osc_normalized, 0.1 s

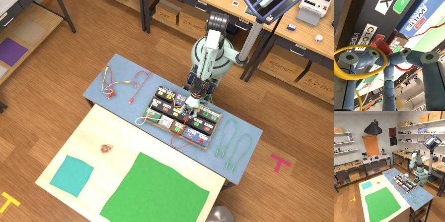R 497 95 95, 65 4 -76, 75 14 64, 1, tips 0 -7 131, 9 4 133, -8 3 133. Base. Camera 1087 271 1626, -34 -18 -92, -52 85 2

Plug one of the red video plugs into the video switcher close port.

[0.004, 0.000, -0.008, 0.000, 0.000, 0.000, 1.00, 0.000, 0.000, 0.000, 0.000, 0.000, 0.000, 0.000, 0.000, 0.000, 0.000, 0.000, 0.000]
